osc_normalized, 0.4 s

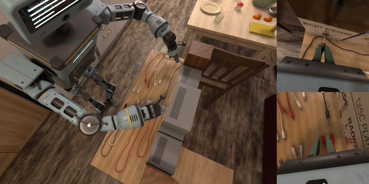R 609 5 38, -2 49 -87, 100 1 -1, 21. L 621 434 43, 50 1 -86, 2 -100 0, 12. Base. Camera 641 -306 844, -21 39 -90, 90 43 -2

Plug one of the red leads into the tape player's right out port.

[0.000, 0.000, 0.000, 0.000, 0.000, 0.000, 0.62, 0.108, 0.001, 0.000, 0.000, 0.000, 0.000, 1.00, 0.000, 0.000, 0.000]
